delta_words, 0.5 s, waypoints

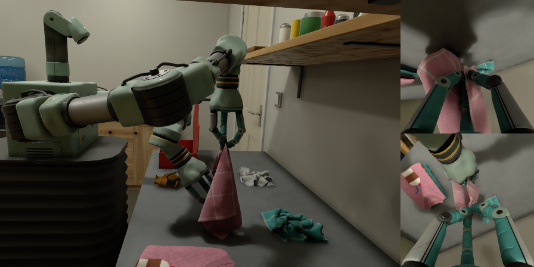R 72 172 732, 0 100 1, 86 0 50, 7, tips 0 1 144, 13 10 145, -14 9 144. L 59 353 752, 64 77 -1, -8 8 99, 0, tips 0 9 148, 5 -4 148, -5 -5 148. Base. Camera 443, 1 20 98, 100 -4 0

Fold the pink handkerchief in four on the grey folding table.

R right 1 down 1 near 8 tipnear 1 ccw 7 close 7t500508494i487490491m509494495 L left 21 up 21 away 41 tipaway 2 cw 13 tipleft 8 open 18t500480488i477514482m523515482 B500500500
